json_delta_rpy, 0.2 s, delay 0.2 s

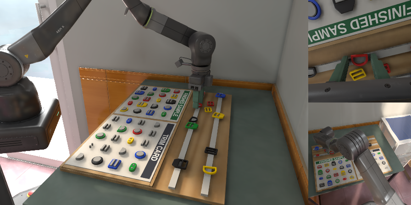R 718 -39 31, 0 0 -100, 59 81 0, 44. Camera 430 -854 439, 13 89 -43, 99 -15 -2

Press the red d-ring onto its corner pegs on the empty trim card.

{"arm": {"grip": 0.22}}
